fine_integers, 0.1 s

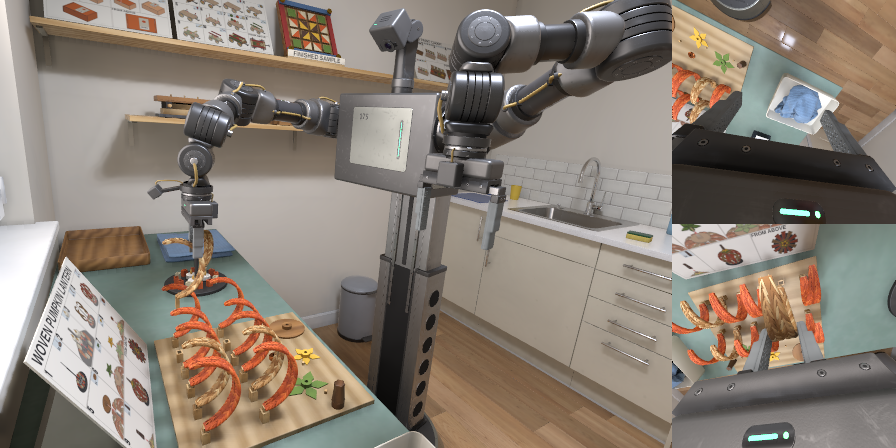R 634 -91 293, 4 -1 -100, -22 -98 0, 36. L 430 431 442, 0 0 -100, 0 100 0, 110. Base. Camera 986 731 598, -67 -69 -25, -73 68 7
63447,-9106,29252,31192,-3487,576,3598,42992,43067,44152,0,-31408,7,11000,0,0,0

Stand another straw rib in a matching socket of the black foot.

62880,-11430,34637,30735,-6185,431,0,42948,43087,44132,0,-31425,1,11000,-2,0,2
